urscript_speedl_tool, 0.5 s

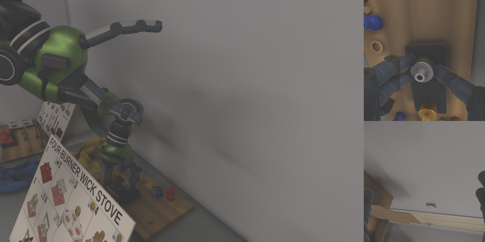R -61 92 422, 97 24 10, 24 -97 3, 126, tips 0 -75 146, 12 74 147, -12 74 147. L -173 498 715, 15 98 10, -82 18 -54, 20, tips 0 19 145, 12 -18 145, -12 -19 146. Base. Camera 562, 0 37 93, 100 0 0

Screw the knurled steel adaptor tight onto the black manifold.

speedl(in_tool([-0.001, 0.000, 0.000, 0.00, 0.00, 0.00]), a=5) # right
rq_move(0) # right
set_thumb([0.000, 0.000, 0.000]) # right
set_index([0.000, 0.000, 0.000]) # right
set_middle([0.000, 0.000, 0.000]) # right
speedl(in_tool([-0.007, -0.004, 0.001, 0.00, 0.36, 2.05]), a=5) # left
rq_move(245) # left
set_thumb([0.000, 0.000, 0.000]) # left
set_index([0.000, 0.000, 0.000]) # left
set_middle([0.000, 0.000, 0.000]) # left
set_base([0.000, 0.000, 0.000])
